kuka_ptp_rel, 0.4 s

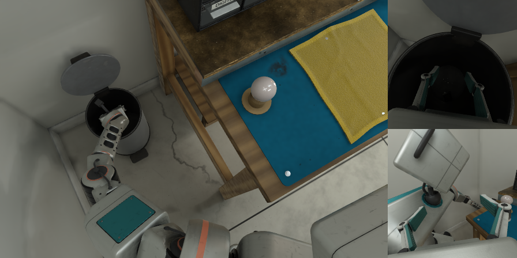R joints 96 42 -13 135 -62 71 -39, 379 -91 1085, -33 94 -8, 94 34 7, 144. L joints 64 54 -56 45 51 -31 -109, 619 770 304, 35 39 -85, 74 -67 0, 76. Torso joints 56. Camera 281 321 1602, 27 5 -96, 28 -96 3

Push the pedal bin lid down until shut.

L: PTP_REL {A1 -3.22, A2 9.22, A3 4.70, A4 15.87, A5 -10.41, A6 -6.72, A7 14.75}
L: GRIP(20.7)
